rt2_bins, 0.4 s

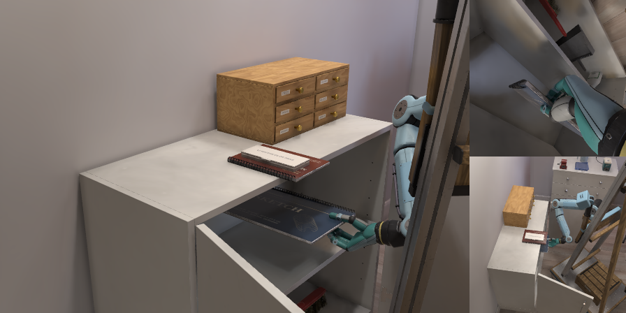R 464 303 616, 55 76 34, 26 23 -94, 5, tips 15 39 123, 18 59 125, 4 59 125, -12 55 121, -27 56 109. Camera -793 647 1270, 94 -6 -35, -6 -100 0

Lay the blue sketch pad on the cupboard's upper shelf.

0 128 128 100 128 128 128 255 128 128 128 128 128 128 128 128 128 128 128 128 128 128 128
